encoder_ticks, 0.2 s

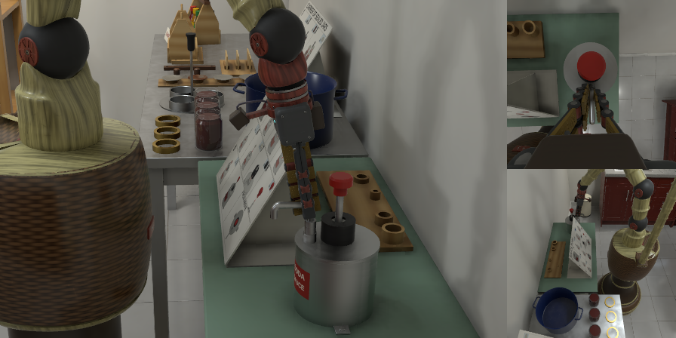R joints 33 7 30 101 12 32 -51, 507 -275 990, 20 0 -98, 14 -99 2, 12. Torso joints 242. Camera 462 -1364 1510, -4 92 -39, 100 4 1
2428,2132,2390,3199,2186,2418,1464,12,242

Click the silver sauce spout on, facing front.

2428,2132,2391,3199,2186,2417,1464,34,242
